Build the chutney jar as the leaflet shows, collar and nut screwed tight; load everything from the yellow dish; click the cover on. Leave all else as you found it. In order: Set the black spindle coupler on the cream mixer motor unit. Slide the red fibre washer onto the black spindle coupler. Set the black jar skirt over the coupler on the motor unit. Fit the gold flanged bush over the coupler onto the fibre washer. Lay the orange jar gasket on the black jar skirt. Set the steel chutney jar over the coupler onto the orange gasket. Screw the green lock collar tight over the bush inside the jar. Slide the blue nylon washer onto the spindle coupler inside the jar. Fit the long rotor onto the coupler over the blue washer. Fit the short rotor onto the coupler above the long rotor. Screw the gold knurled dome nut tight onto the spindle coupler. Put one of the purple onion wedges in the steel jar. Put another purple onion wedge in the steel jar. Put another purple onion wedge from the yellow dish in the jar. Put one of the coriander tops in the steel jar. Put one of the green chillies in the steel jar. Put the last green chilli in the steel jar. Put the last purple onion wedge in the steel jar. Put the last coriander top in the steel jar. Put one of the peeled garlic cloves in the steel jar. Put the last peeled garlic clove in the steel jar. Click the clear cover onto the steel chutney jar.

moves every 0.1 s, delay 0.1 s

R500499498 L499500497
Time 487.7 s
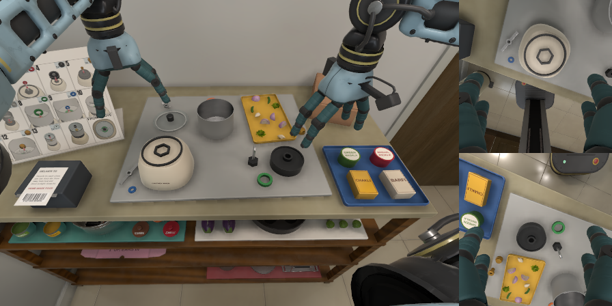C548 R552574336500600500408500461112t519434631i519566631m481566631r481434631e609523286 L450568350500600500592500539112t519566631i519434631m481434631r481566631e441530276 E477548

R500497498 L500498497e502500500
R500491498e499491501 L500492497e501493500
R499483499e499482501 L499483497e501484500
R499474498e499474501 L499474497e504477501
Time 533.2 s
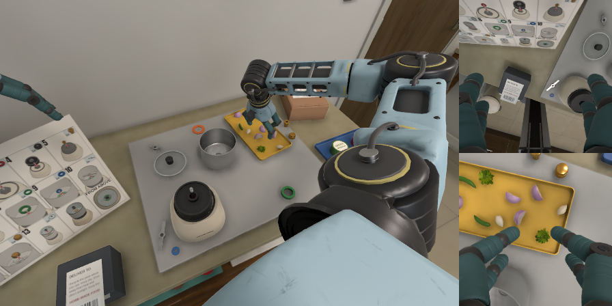C550 R534628391520594527574504432034t519475631i519525631m481542631r481461631e580553330 L406567320500600500569500572112t519566631i519434631m481434631r481566631e428529248 E454550

R558507561505486494500m500488500r500512500
R558507560505486494500m500488500r500511500
R555509556504487494500m500494500r500505500
R548514547504489495500m500495500r500504500
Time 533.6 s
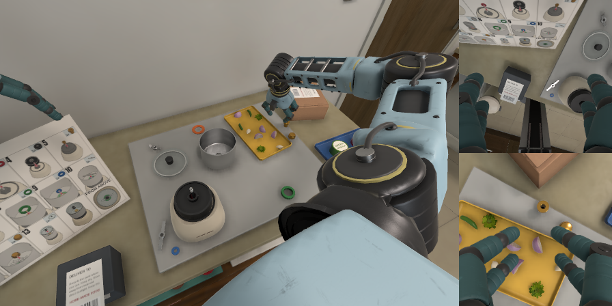C550 R551631410521592533583502444034t519475631i519525631m481529631r481473631e579554331 L406567320500600500569500572112t519566631i519434631m481434631r481566631e427529248 E454550

R537520536503491496500t500504499i500494499m500494499r500506499
R524522522503494497500t500501500i500500501m500496500r500502500
R513521511t500499500i500501500
R505515504
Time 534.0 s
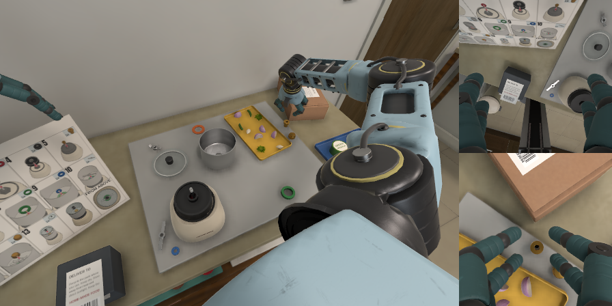C550 R561637420521590537587500451031t519476631i519524631m481525631r481476631e575558333 L406567320500600500569500572112t519566631i519434631m481434631r481566631e427529248 E454550

R502508500r500499500
hold
hold
hold
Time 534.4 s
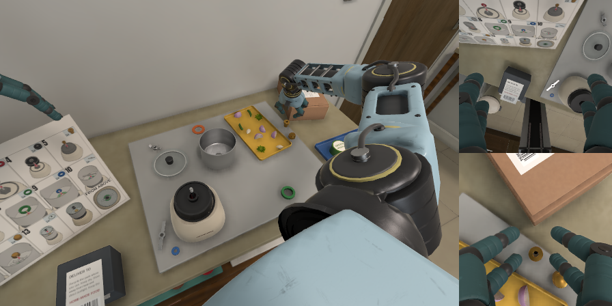C550 R561640420521590538587500451034t519475631i519525631m481525631r481475631e575559333 L406567320500600500569500573112t519566631i519434631m481434631r481566631e427529248 E454550

hold
R500506498
R501514498
R501521498
R501524498
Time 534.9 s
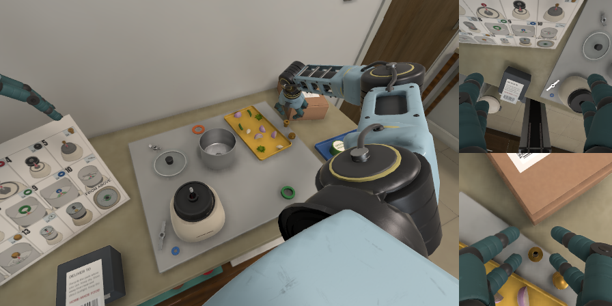C550 R561642420521590538587500451034t519475631i519525631m481525631r481475631e573561334 L406567320500600500569500572112t519566631i519434631m481434631r481566631e427529248 E454550

R500522497
R500517497
R500510498
hold
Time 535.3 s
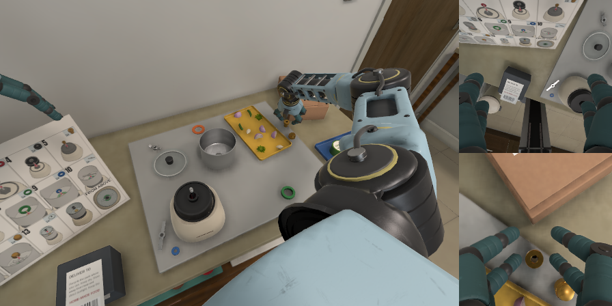C550 R561649420521590538587500451034t519475631i519525631m481525631r481475631e571563334 L406567320500600500569500572112t519566631i519434631m481434631r481566631e427529248 E454550

hold
hold
hold
Rt500505500i500496500m500494500r500505500
hold
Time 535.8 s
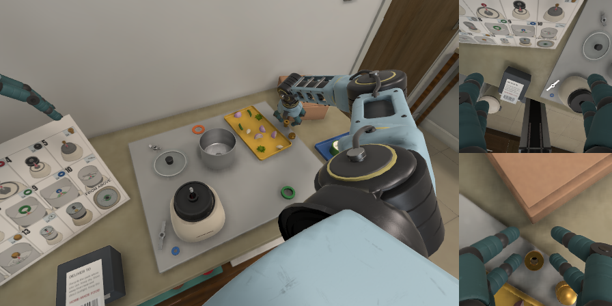C550 R562650420521590538587500451034t519475631i519525631m481525631r481475631e571564335 L406567320500600500569500572112t519566631i519434631m481434631r481566631e427529248 E454550

Rt500505500i500496500m500494500r500505500
Rt500505500i500496500m500494500r500505500
Rt500505500i500496500m500494500r500505500
Rt500505500i500496500m500494500r500505500
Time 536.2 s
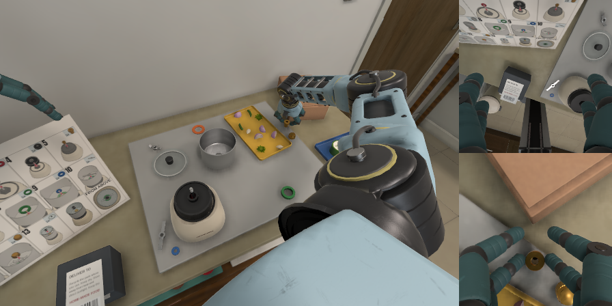C550 R562650420521590538587500451022t519482631i519520631m481518631r481481631e571564335 L406567320500600500569500572112t519566631i519434631m481434631r481566631e427529248 E454550

Rt500505500i500496500m500500499r500500499
Rt500505500i500496500m500500499r500500499
Rt500505500i500496500
Rt500505500i500496500
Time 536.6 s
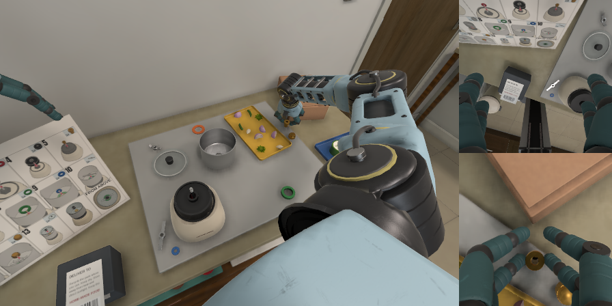C550 R562650420521590538587500451011t519488631i519515631m481518631r481480631e571564335 L406567320500600500569500572112t519566631i519434631m481434631r481566631e427529248 E454550

Rt500505500i500496500
Rt500505500i500496500
Rt500504500i500496500
Ri500496500
